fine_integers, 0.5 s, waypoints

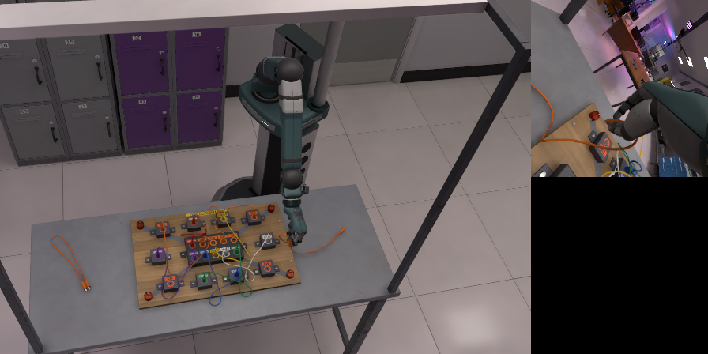R 400 553 142, 29 4 -96, 24 97 11, 1, tips 15 35 124, 16 58 125, 6 44 64. Base. Camera 1314 1243 1846, -46 -44 -77, -76 64 10
39985,55324,14151,3647,28267,1074,110,1507,3500,12368,1636,5813,12494,650,4407,6439,0,0,0

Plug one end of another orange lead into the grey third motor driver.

47402,54830,11368,452,26798,-1202,0,1622,4468,12080,1775,4839,12128,650,4507,6339,1,0,-7
